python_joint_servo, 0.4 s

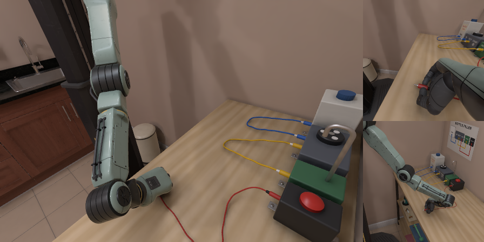R joints 63 35 36 24 -109 -106, 322 -338 -3, -36 27 -89, 60 80 0, 0, tips 23 41 128, 24 69 130, 8 52 89, -13 49 79. Torso joints 795. Base. Camera 580 -653 520, -30 77 -56, 95 30 -9
arm.servo_j([1.091, 0.612, 0.629, 0.421, -1.902, -1.857])
arm.gripper.move(0.000)
arm.move_thumb(0.023, 0.041, 0.128)
arm.move_index(0.024, 0.069, 0.130)
arm.move_middle(0.008, 0.052, 0.089)
arm.move_ring(-0.013, 0.049, 0.079)
torso.move(0.795)
base.move(0.000, 0.000, 0.000)

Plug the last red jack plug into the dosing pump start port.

arm.servo_j([1.088, 0.606, 0.656, 0.427, -1.922, -1.844])
arm.move_thumb(0.025, 0.060, 0.118)
arm.move_index(0.029, 0.051, 0.120)
arm.move_middle(0.008, 0.052, 0.082)
arm.move_ring(-0.013, 0.049, 0.073)
